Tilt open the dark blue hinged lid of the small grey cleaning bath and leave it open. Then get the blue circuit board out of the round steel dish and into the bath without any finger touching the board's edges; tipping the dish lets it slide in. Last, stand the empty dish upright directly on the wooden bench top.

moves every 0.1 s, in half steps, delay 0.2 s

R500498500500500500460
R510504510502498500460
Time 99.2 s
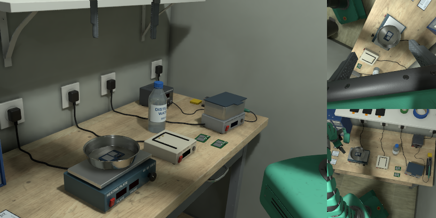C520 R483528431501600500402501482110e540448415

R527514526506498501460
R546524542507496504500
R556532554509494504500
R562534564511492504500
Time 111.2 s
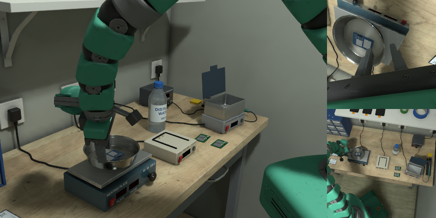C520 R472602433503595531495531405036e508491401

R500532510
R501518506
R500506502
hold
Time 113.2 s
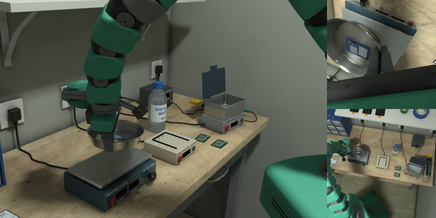C520 R474599438502595530494530405004e510489405

R502494502
R519492518502508502500
R537488536503518505500
R557486552503526507500e531480539
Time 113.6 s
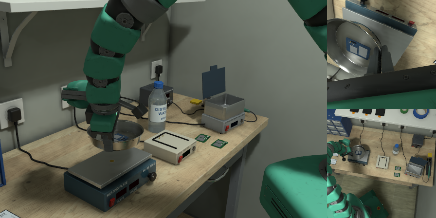C520 R475599438502595530494530405004e510489405

R569486563501530506500e537478548
R574482568500532508500
R573480572502534509500
R575482571502534509500
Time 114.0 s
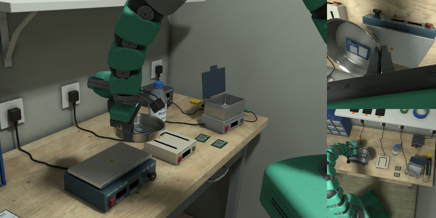C520 R487596451502596529473529408004e517485413

R573482572502534509500
R575480571502534509500
R575480571502534509500
R575480571500534508500
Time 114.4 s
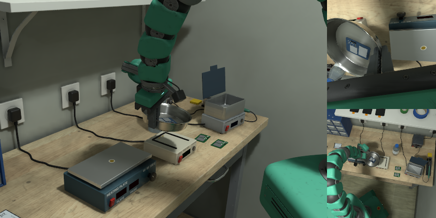C520 R503593467502596529448526418004e527480424

R575480573501534506500
R575480573503534507500
R573480570502534509500
R573480572502534509500
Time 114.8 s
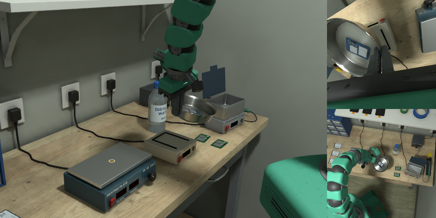C520 R519590482503596527428521434004e538476436

R573482572502532509500
R575482571502534509500
R577480571500534508500
R573480572501534506500
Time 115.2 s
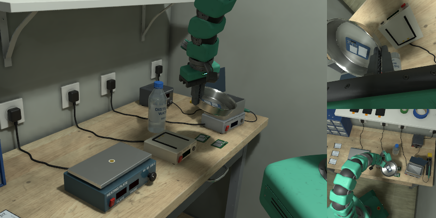C520 R534587498502596527412514455004e551473448

R573482574503534507500
R573480572502534509500
R575480571500534508500
R573480570500534508500
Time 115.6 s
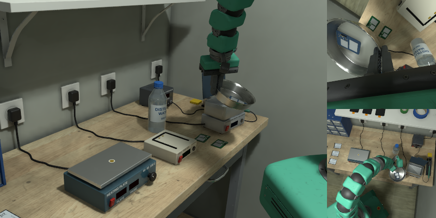C520 R551583514502597526403508479004e563472460

R571480572502534509500
R560478576505530513500
R546478577509528518500
R528480571512526521500
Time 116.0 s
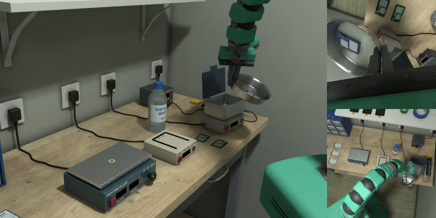C520 R566580530500597526400499504004e577471471

R511478568516520524500
R493478562517516526500
R484478558519512528500
R475478554521510529500
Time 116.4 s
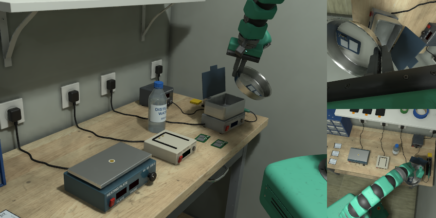C520 R570576545489593535404481520004e590473479

R472478547521508527500
R469478541519506524500
R473480531516504520500
R484486517510502512500
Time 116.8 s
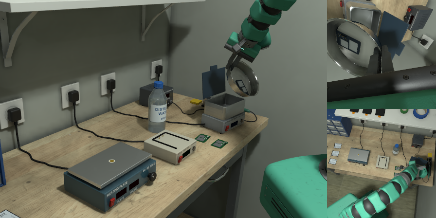C520 R565573556473583548412458522004e599476482

hold
hold
hold
hold
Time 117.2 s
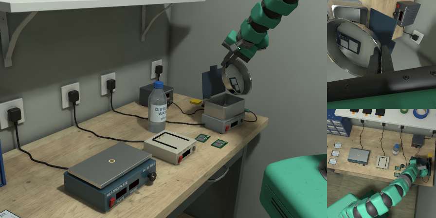C520 R562572559467578553416450521004e603479483

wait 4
Re490496500
hold
hold
Re488496500
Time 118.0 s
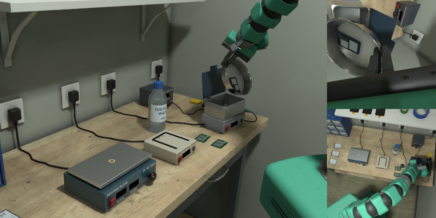C520 R562572560467578553416450521004e602479483

hold
hold
R500494498e490498500
Re486496499
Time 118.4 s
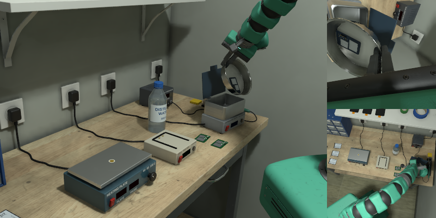C520 R562572560467578553416450521004e601478483

hold
Re490498500
hold
Re488498500
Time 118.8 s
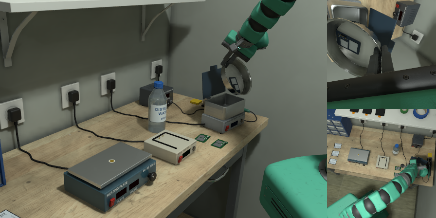C520 R562572560467578553416450521004e599478483

hold
Re488498500
hold
Re486498499
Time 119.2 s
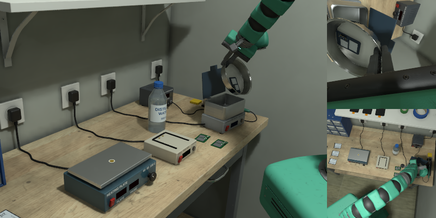C520 R562572560467578553416450521004e597477483

hold
R500496498e484500499
Re482500496
R500494498
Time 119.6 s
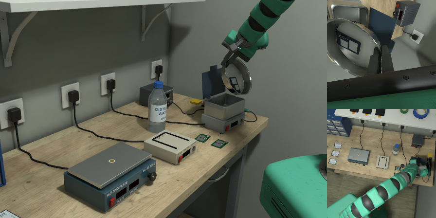C520 R562572560467578553416450521004e595477482

Re482500496
Re474502497
hold
Re484502497
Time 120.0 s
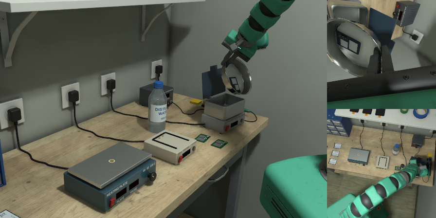C520 R562572560467578553416450521004e592477482

Re475506495
Re473506492
R502494500502500498500e475508491
Re475510491
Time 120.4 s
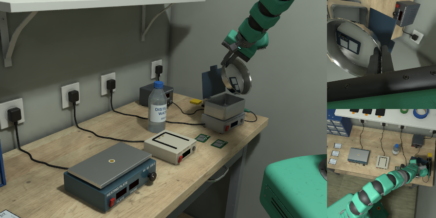C520 R562572560467578553416450521004e587477480

R498496502504500503500
R494496507508502512500e523502509
R492498511510502520500e541508519
R489498512511502525500e547514520
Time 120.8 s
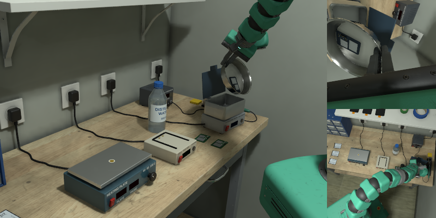C520 R562571560467577554416449520004e584479479

R493500513513504527500e545524521
R495500513514504531500
R500500512514504531500
R506500511512504533500
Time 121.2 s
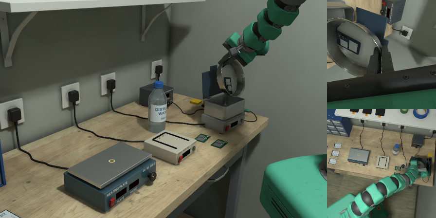C520 R560572563455565561428433518004e593482483

R509504506509504535500
R516504503507502534500
R516502499505500534500
R518502500505500536500
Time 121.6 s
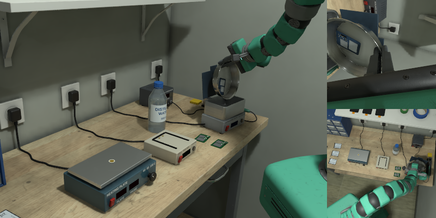C520 R560573566443546568448416513004e601491488

R518502500499500535500
R518502504489498533500
R517500508482498529500
R516500511478498526500
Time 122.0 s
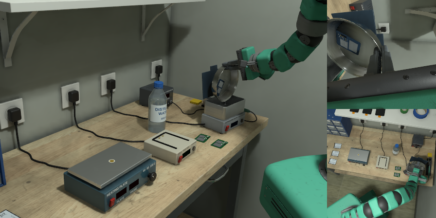C520 R564575566433529569471405512004e613501493

R514498511476496526500
R516498509474496525500
R514498511475496523500
R512500513475496523500
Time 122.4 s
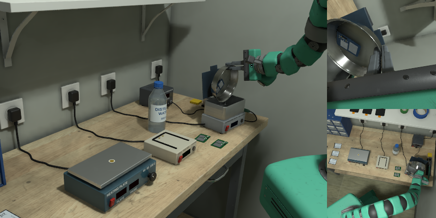C520 R567575569426525563491404528004e621505498

R514506511474496525500
R512506511474496525500
R512504511477498522500
R510502510480498520500
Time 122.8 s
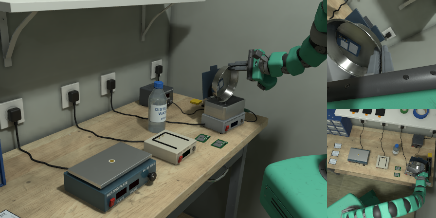C520 R569577572420523555507412546004e627510502

R509502508482498519500
R507502506487498514500
R504500501492498511500
R504498501494500509500
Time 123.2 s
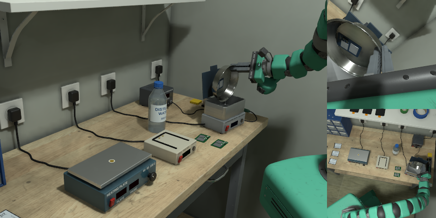C520 R572578575416519550518422560004e631515506

R504498501494500509500
R502498500494498507500
R504498501496498507500
R502498500497500505500
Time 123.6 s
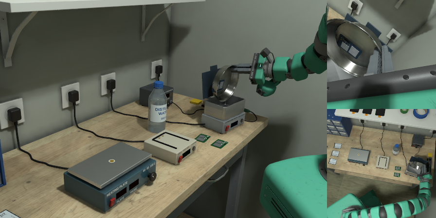C520 R572579575414516549523427565004e633518507

hold
R500494498499500504500
hold
hold
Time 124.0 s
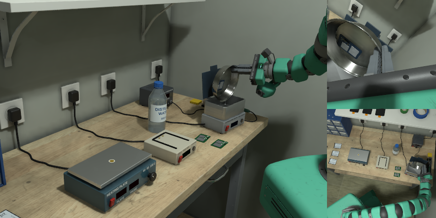C520 R573579576413515548524430567004e634520508

R500496498
hold
hold
R500496498497500504500
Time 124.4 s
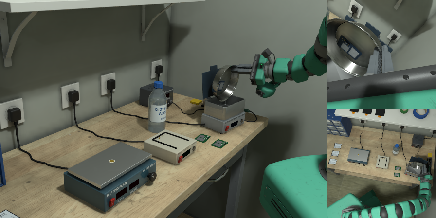C520 R573579576413514548525430567004e634520508

R502498500494498507500
R504500503493498507500
R504500501493500507500
R500498498494500507500
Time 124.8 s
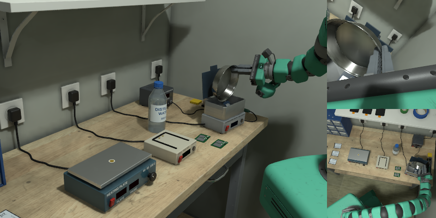C520 R573580576413514547526432568004e635521508

R500498500494500507500
R502498500
R502496498497498504500
R502496498
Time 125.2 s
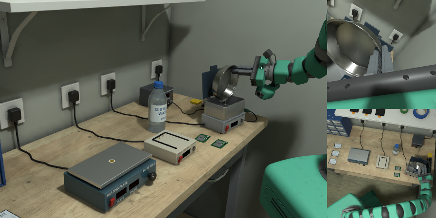C520 R573580577412512546529437572004e635523509

hold
hold
hold
hold
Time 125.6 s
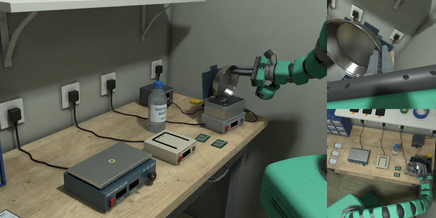C520 R574581577411512545529438573004e636524509

hold
R501494496
hold
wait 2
R499486494502500492500
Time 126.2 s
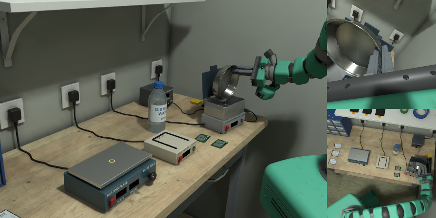C520 R574580576412512545529438573004e636524509

R500474490502502482500
R499460484503500474500
R499460477504498470500
R501462467506494469500
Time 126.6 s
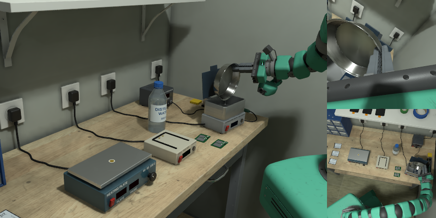C520 R574577575413520546523434572004e635518507

R499466455510486469500
R499474445512478474500e473442470
R499484436513474478500e475456474
R493488435513474478500e475460474
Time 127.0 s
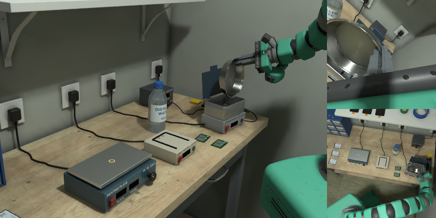C520 R574570567417538542501427568004e629501500

R480490437513472478500e464462476
R464496435513472478500e446466477
R452500437515472478500e430470475
R438506434515472478500e417478475
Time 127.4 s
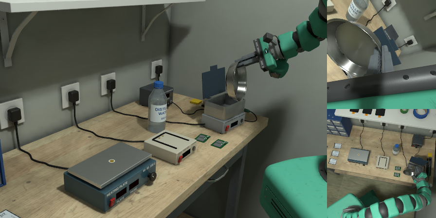C520 R571570553418549529475423558004e624492494

R428514432513472478500
R422514433513472478500
R421512435513472478500
R423514435511472478500
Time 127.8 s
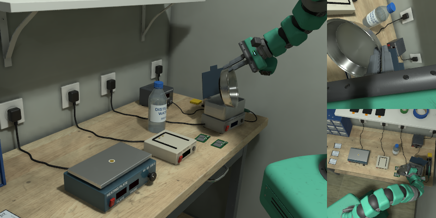C520 R557572539422560519451424542004e607486488

R424516433511472478500
R424514433513474478500e397496446
R425514436515474478500e396502440
R425514436513472478500
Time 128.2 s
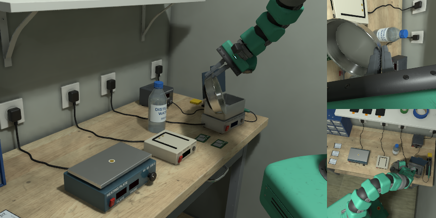C520 R541576525430571510432430523004e586483479

R427514438513472478500
R425512438513474478500
R425512436513474476500
R427512440513474476500
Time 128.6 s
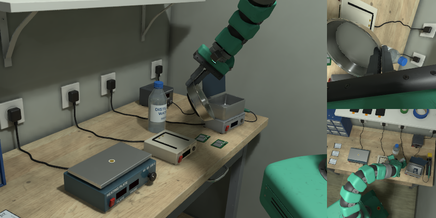C520 R525580512442581505419442501004e564484466

R427514446513474478500
R430516453513474478500e435516448
R431516459513474478500e445512458
R429512467515474478500
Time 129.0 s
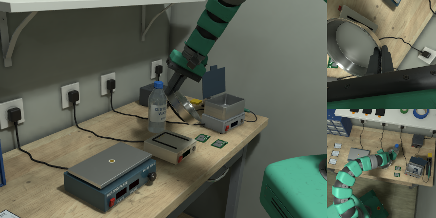C520 R509584499457590503412458478004e547487451

R430514471515474478500
R430514475513474478500
R432514482513474478500e460510508
R433514488513474478500e460504526
